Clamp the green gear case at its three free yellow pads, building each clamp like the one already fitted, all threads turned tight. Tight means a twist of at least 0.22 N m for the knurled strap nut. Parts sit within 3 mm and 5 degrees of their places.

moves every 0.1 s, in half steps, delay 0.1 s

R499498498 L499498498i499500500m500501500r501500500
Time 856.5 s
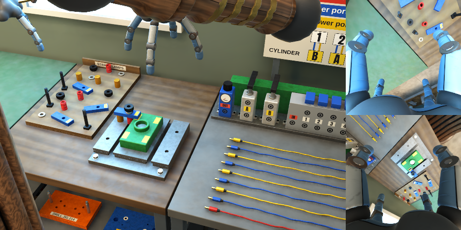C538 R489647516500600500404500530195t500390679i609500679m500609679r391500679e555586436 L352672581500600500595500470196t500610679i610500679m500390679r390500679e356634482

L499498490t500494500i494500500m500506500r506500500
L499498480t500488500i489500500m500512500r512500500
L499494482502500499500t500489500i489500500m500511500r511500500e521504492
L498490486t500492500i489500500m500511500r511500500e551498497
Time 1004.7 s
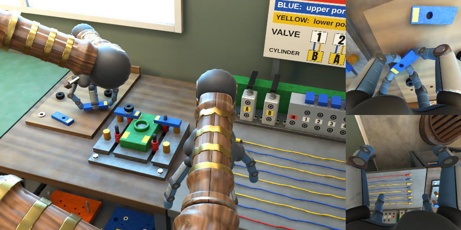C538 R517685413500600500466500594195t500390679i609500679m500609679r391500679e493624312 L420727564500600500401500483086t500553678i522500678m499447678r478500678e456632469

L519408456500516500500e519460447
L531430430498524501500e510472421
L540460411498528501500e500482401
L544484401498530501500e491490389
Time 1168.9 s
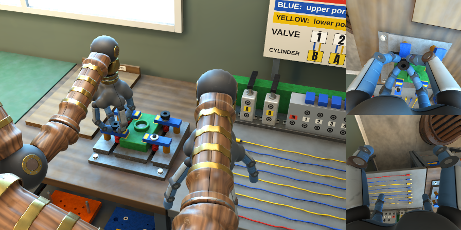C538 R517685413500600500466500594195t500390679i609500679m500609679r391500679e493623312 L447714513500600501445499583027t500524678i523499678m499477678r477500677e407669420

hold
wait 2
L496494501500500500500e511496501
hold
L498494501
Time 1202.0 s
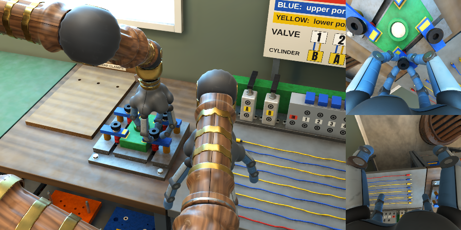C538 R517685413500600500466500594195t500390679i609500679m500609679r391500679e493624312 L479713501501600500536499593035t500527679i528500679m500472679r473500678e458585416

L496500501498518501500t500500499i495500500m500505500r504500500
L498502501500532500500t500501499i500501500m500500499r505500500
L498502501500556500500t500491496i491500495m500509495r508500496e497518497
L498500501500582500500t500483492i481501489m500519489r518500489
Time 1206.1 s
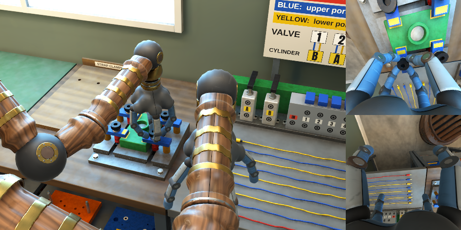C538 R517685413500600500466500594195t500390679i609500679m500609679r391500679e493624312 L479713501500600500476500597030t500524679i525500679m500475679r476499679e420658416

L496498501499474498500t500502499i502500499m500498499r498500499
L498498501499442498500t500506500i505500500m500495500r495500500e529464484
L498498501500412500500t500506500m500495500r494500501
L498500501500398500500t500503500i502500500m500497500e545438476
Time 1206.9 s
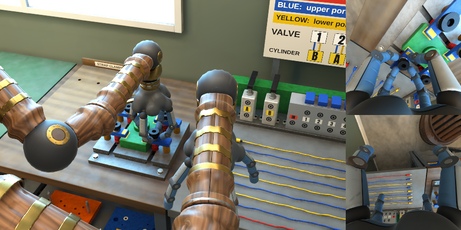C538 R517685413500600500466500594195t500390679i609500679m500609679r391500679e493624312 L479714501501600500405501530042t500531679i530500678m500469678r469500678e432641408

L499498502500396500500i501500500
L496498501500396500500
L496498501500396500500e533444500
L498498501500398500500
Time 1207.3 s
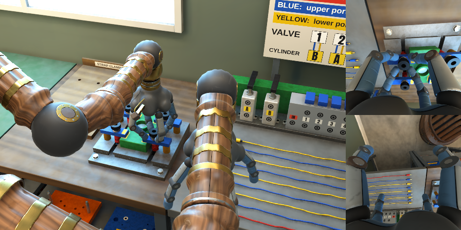C538 R517685413500600500466500594195t500390679i609500679m500609679r391500679e493624313 L479714502501600500412501453042t500531679i531500678m500469678r470500678e439629406

L498498501500400500500
L498498501500400500500e527452507
L496498501498400501500
L498498501500400500500
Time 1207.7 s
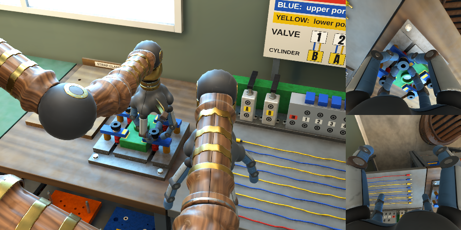C538 R517685413500600500466500594195t500390679i609500679m500609679r391500679e493624312 L479714502500600500470500405042t500531679i531500678m500469678r470500678e445617406

L498498501500400500500e523454510
L496498501500402500500
L496498501500402500500
L498498501500400500500e518462514
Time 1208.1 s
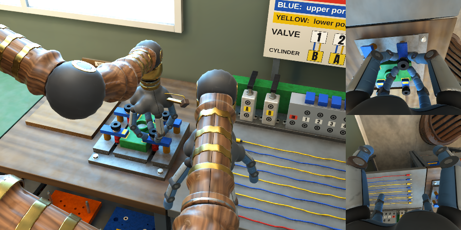C538 R517685413500600500466500594195t500390679i609500679m500609679r391500679e493624312 L479713501500600500544500410042t500531679i531500678m500469678r470500678e450607408

L498498501500400500500
L496498501500400500500e520460520
L497498503500400500500
L498498501500402500500
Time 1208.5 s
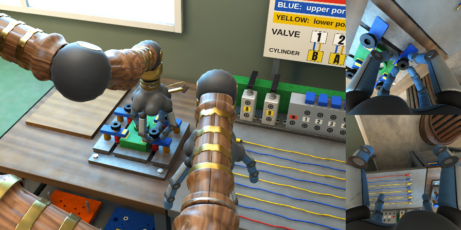C538 R517685413500600500466500594195t500390679i609500679m500609679r391500679e493624312 L479713501500600500594500465042t500531679i531500678m500469678r470500678e454598411

L498498501500404500500
L498500501500404500500e513470517
L498500501500406500500
L498498501500406500500
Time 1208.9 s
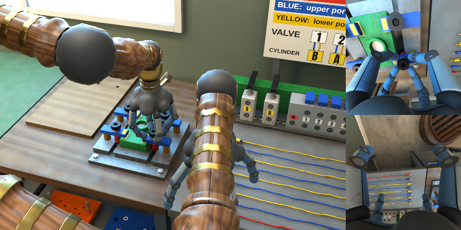C538 R517685413500600500466500594195t500390679i609500679m500609679r391500679e493624312 L479713502500600500592500538042t500531679i531500678m500469678r470500678e456591414

L496498501500406500500e512476522
L496498501500408500500
L496498501500436500500
L498498501
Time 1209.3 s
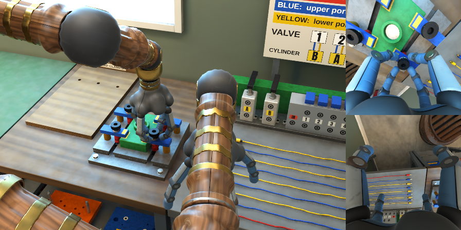C538 R517685413500600500466500594195t500390679i609500679m500609679r391500679e493624312 L479713502500600500545500589042t500531679i531500678m500469678r470500678e458585417

hold
hold
hold
hold
L496500501
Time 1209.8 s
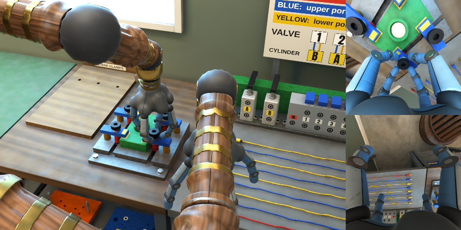C538 R517685413500600500466500594195t500390679i609500679m500609679r391500679e493624312 L479713501500600500536500593042t500531679i531500678m500469678r470500678e459584417

hold
L496500501
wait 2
Lt500496500i496500500m500504500r503500500
Lt500495500r504500500
L496500501500502500500t500495500i496500500m500504500
L496500501500508500500t500495500i496500500m500504500r504500500
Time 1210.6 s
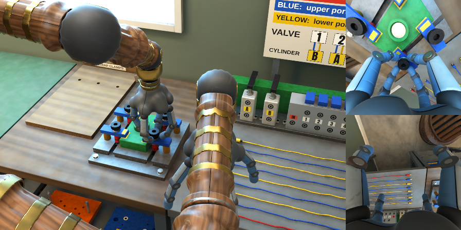C538 R517685413500600500466500594195t500390679i609500679m500609679r391500679e493624312 L479714501500600500536500593035t500527679i528500679m500472679r472500678e459585417

L498500501500520500500t500495500i496500500m500504500r504500500
L498500501500536500500t500500499i495500500m500505500r504500500
L496502501500562500500t500501499i498500500m499500500r499500500e498520499
L496502501500586500500t500491496i490501495m500511495r510499495
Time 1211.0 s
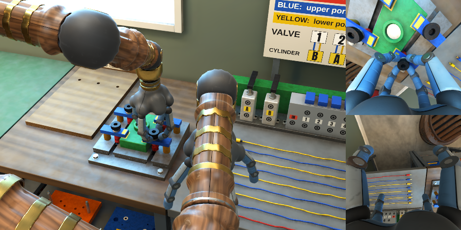C538 R517685413500600500466500594195t500390679i609500679m500609679r391500679e493624312 L479714501500600500555500584031t500525679i525499679m500475680r475501679e458586416

L499500502500598500500t500482492i480501488m501520488r521499488
L498498501500600500500t500478489i473501483m501528483r529499483e492532492
L496498501499598498500m501528483
L496498501499598498500
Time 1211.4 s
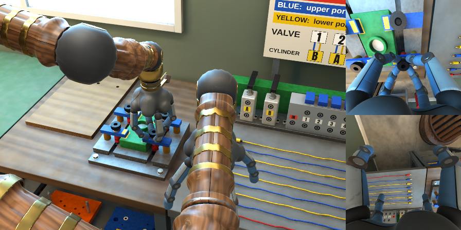C538 R517685413500600500466500594195t500390679i609500679m500609679r391500679e493624312 L479714501500600500597500525027t500523679i523499678m500476678r476500678e456592413

L496498501500598500500i474502484e490536492
L496498501500598500500
L497498503500598500500
L497496503500598500500e488536495
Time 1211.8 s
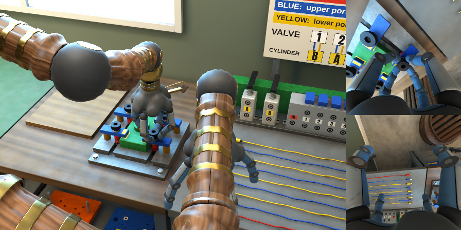C538 R517685413500600500466500594195t500390679i609500679m500609679r391500679e493624312 L479714501500600500588500453027t500523679i523499678m500476678r476500678e453600410

L496496501500600500500
L496498501500598500500
L496496501500598500500e485542498
L496496501500598500500
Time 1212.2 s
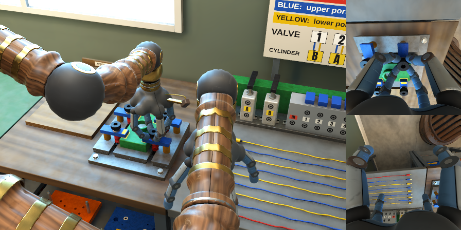C538 R517685413500600500466500594195t500390679i609500679m500609679r391500679e493624312 L479714501500600501533501405027t500523679i523499678m500476678r476500678e449609407

L497498503500598500500r526501484
L496496501498598501500e484542502
L498496501498600501500
L498496501500602500500
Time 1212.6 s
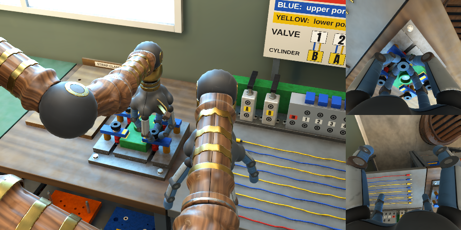C538 R517685413500600500466500594195t500390679i609500679m500609679r391500679e493624312 L479714501500600500459500409027t500523679i523499678m500476678r476500678e445618406

L496496501499602498500e476550504
L496496501499604498500
L497496503500604500500e476552511
L496496501500604500500
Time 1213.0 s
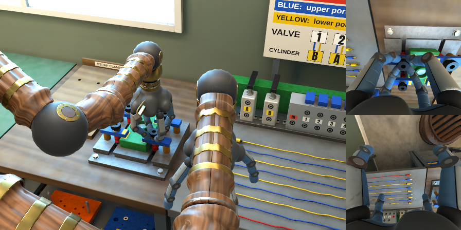C538 R517685413500600500466500594195t500390679i609500679m500609679r391500679e493624312 L479714501500600500407500464027t500523679i523499678m500476678r476500678e438630406

L498496501500602500500e471554516
L496496501500602500500
L496496501500604500500e469554523
L496496501499604498500
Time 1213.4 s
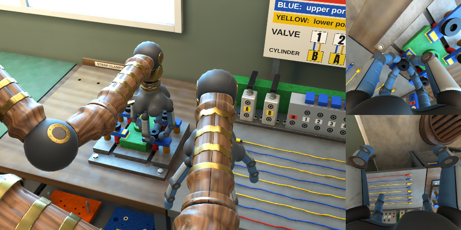C538 R517685413500600500466500594195t500390679i609500679m500609679r391500679e493624312 L479714501500600501409500541027t500523679i523499678m500476678r476500678e431642408

L498496501498604499500e469554531
L498496501500604500500
L496496501500590500500e471546532
L496496501498550499500
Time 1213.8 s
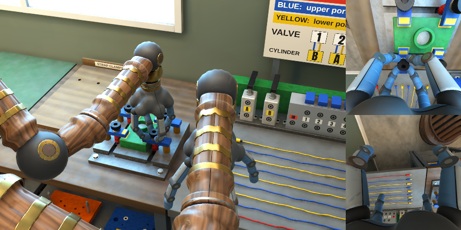C538 R517685413500600500466500594195t500390679i609500679m500609679r391500679e493624312 L479714501500600501464499593027t500523679i523499678m500476678r476500678e422655414

L498496501498514499500
hold
L496496501500500500500
hold
hold
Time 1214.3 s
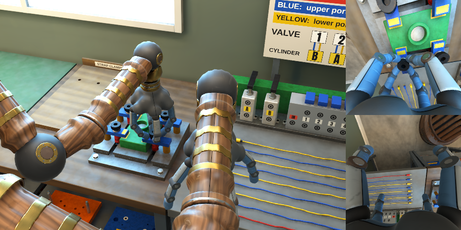C538 R517685413500600500466500594195t500390679i609500679m500609679r391500679e493624312 L479714501500600500477500597027t500523679i523499678m500476678r476500678e420658416

Li474503484r526502484
hold
L496494501
L496492501
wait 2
Lt500486493i483502491m501519490r518501491
L496492501500498500500t500497498i496500498m500505498r504500498
Lt500501500i501500500m500499500r499500500
L498494501500496500500t500501500i501500500m500499500
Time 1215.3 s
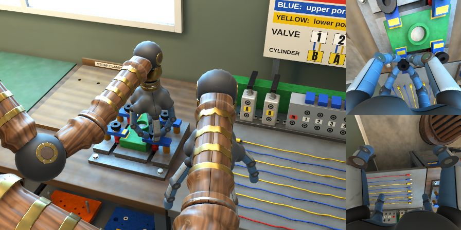C538 R517685413500600500466500594195t500390679i609500679m500609679r391500679e493624312 L479714502500600500476500597029t500524679i524500678m500476679r476500678e420658416

L498496501500488500500t500501499i501500499m500499499r499500499
L498498501500476500500t500502499i502500499m500498499r498500499
L498500501500444500500t500506500i505500500m500495500r495500500e529466484
L498500501500412500500t500505500r495500500
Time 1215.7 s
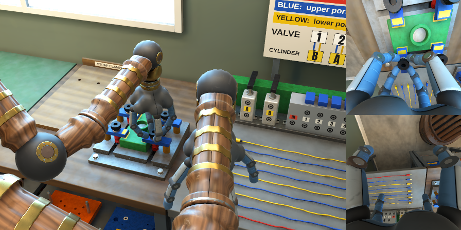C538 R517685413500600500466500594195t500390679i609500679m500609679r391500679e493624312 L479713501500600500467500594033t500526679i526500678m500474678r473500678e421657415

L498498501500398500500r497500501e545438474
L496498501500394500500m500499500
L498498501500394500500e543438482
L496500501500396500500
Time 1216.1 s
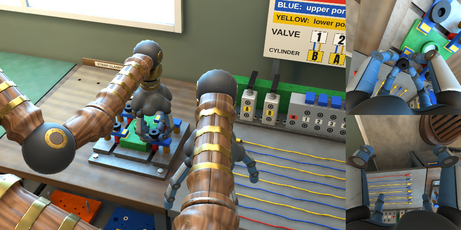C538 R517685413500600500466500594195t500390679i609500679m500609679r391500679e493624312 L479713501500600500412500548042t500531679i530500679m500469679r469500679e430644409

L498498501500396500500e539440490
L498498501500396500500
L498498501500396500500
L496498501500396500500e533444500
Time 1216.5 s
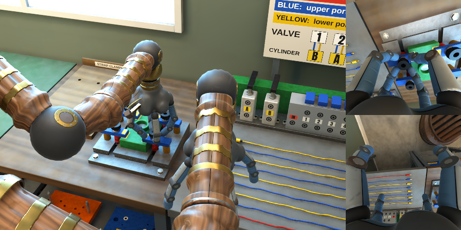C538 R517685413500600500466500594195t500390679i609500679m500609679r391500679e493624312 L479714501501600500404501471042t500531679i530500679m500469679r469500679e438632406

L496498501500398500500
L498498501500400500500
L498498501500400500500e527450509
L498498501498400501500
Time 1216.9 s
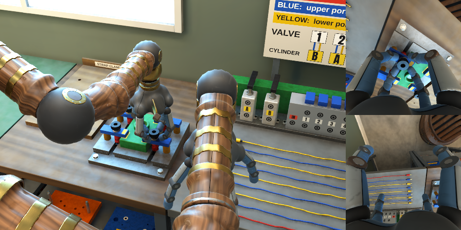C538 R517685413500600500466500594195t500390679i609500679m500609679r391500679e493624312 L479714502501600500453501412042t500531679i530500679m500469679r469500679e444620406

L498498501500402500500
L496498501500402500500e524456512
L496498501500400500500
L498498501500400500500
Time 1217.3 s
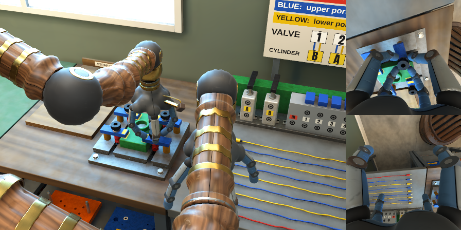C538 R517685413500600500466500594195t500390679i609500679m500609679r391500679e493624312 L479714501501600500526500403042t500531679i530500679m500469679r469500679e449609407

L498498501500400500500
L499498502500400500500e519462518
L496500501500400500500
L498498501500402500500
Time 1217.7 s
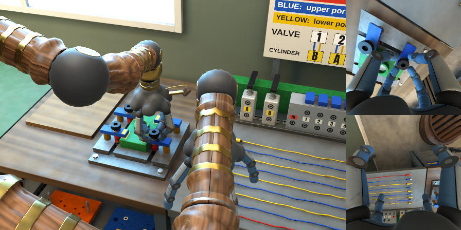C538 R517685413500600500466500594195t500390679i609500679m500609679r391500679e493624312 L479714502500600500586500449042t500531679i530500679m500469679r469500679e453601410

L496498501500402500500e515468519
L498498501500404500500
L498498501500404500500
L497498503500404500500e513472519
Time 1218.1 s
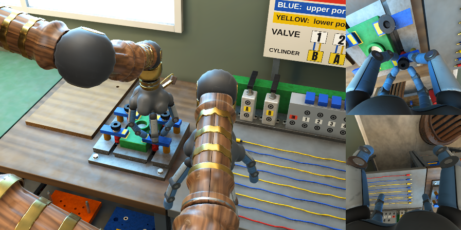C538 R517685413500600500466500594195t500390679i609500679m500609679r391500679e493623312 L479714501500600500598500520042t500531679i530500679m500469679r469500679e456593413

L496498501500406500500
L498498501500406500500
L498498501500408500500e512474522
L496500501498438501500
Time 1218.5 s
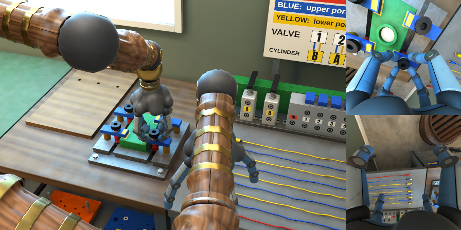C538 R517685413500600500466500594195t500390679i609500679m500609679r391500679e493624312 L479713502500600500560499580042t500531679i530500679m500469679r469500679e458587416

L498498501500476500500
L498500501500496500500
hold
hold
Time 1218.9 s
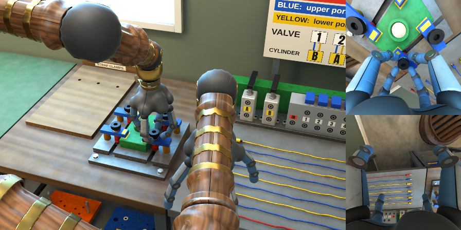C538 R517685413500600500466500594195t500390679i609500679m500609679r391500679e493624312 L479714501500600500535500594042t500531679i530500679m500469679r469500679e459584418

L496498501
Lt500496500i496500500m500504500r505500500
Lt500495500m500505500
L498500501500502500500t500495500i495500500m500505500r505500500
L498500501500504500500t500495500i495500500m500505500r506500500
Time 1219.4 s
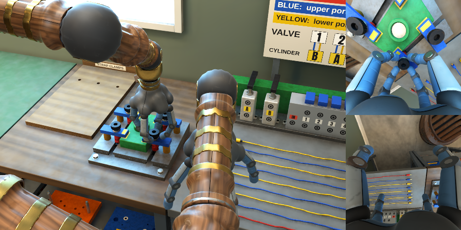C538 R517685413500600500466500594195t500390679i609500679m500609679r391500679e493624312 L479713501500600500535500594036t500528679i528500679m500472679r472500679e459584418

L498500501500510500500t500495500i495500500m500505500r505500500
L496500501500524500500t500498499i498500499m500503499r503500499
L496502501500544500500t500491495i487501493m500514493r514500492
L496502501500572500500t500484490i477501486m501524486r524499485
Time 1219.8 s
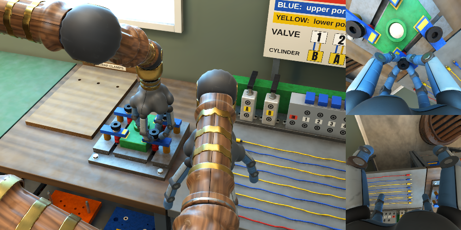C538 R517685413500600500466500594195t500390679i609500679m500609679r391500679e493624312 L479713501500600500544500590030t500525680i525499679m500475680r475501680e459585417

L496500501499592498500t500481488i472501483m501528482r529499482e494526491
L496500501499598498500t500481489i473501484m501527483r528499483
L497498503500598500500t500482490
L498498501500598500500e492532492
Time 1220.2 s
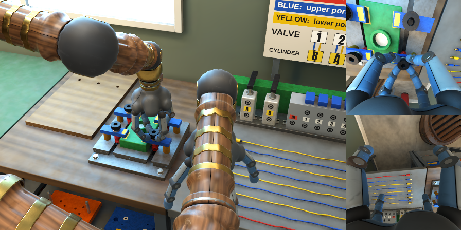C538 R517685413500600500466500594195t500390679i609500679m500609679r391500679e493624312 L479714501500600500588500547027t500523678i523499678m500477678r477501678e457590414

L498498501500598500500
L497498503500598500500
L496498501499598498500
L496498501499598498500e488536493
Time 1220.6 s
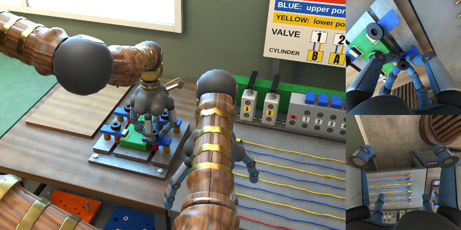C538 R517685413500600500466500594195t500390679i609500679m500609679r391500679e493624312 L479714501500600500597500474027t500523678i523499678m500477678r477501678e454598411

L496498501500600500500
L498498501500600500500
L498498501500598500500e487538497
L497498503500598500500
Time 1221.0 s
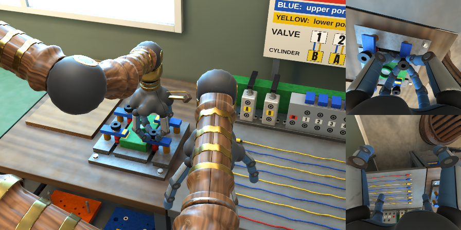C538 R517685413500600500466500594195t500390679i609500679m500609679r391500679e493624312 L479714501500600500553500415027t500523678i523499678m500477678r477501678e450607408

L496498501500598500500
L496498501498598501500e484544500
L496498501498598501500i474502484r527498483
L498498501499600498500
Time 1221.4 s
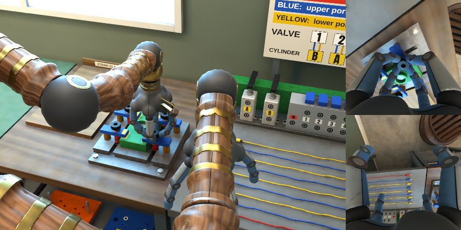C538 R517685413500600500466500594195t500390679i609500679m500609679r391500679e493624312 L479714501500600500481500402027t500523678i523499678m500477678r477501678e446616406

L496498501499602498500e478550504
L496498501500602500500
L499498502500604500500e475552509
L497498503500604500500
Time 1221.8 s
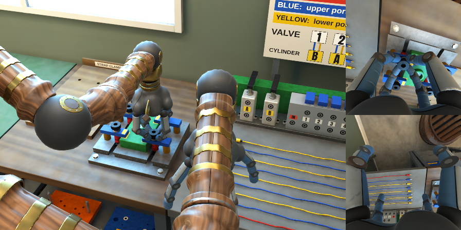C538 R517685413500600500466500594195t500390679i609500679m500609679r391500679e493624312 L479714501500600500418501443027t500523678i523500678m500477678r477501678e440627405

L497498503500604500500e473554515
L496498501500604500500
L496498501500602500500e470554518
L496498501500602500500
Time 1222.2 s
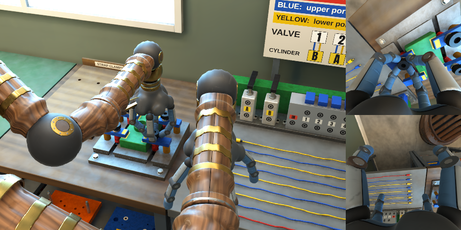C538 R517685413500600500466500594195t500390679i609500679m500609679r391500679e493624312 L479714501500600500402500518027t500523678i523500678m500477678r477501678e433639407

L496498501500604500500e468556527
L496498501500604500500
L497496503499602498500e468554535
L497496503498580499500
